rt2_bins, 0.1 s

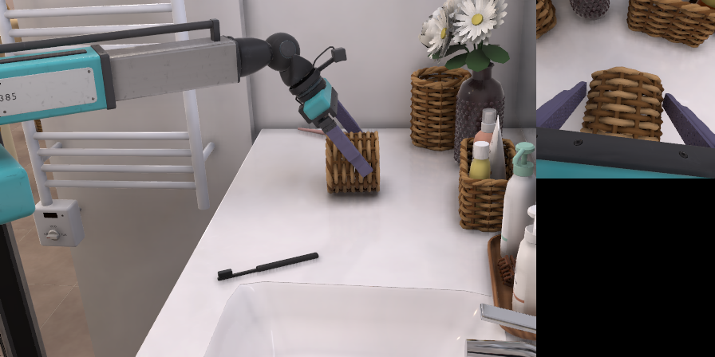R 282 837 78, 37 44 -82, 76 -65 -1, 128. Camera 1232 9 613, -77 48 -42, 56 83 -8

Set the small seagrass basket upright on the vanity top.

0 129 130 125 128 128 128 0
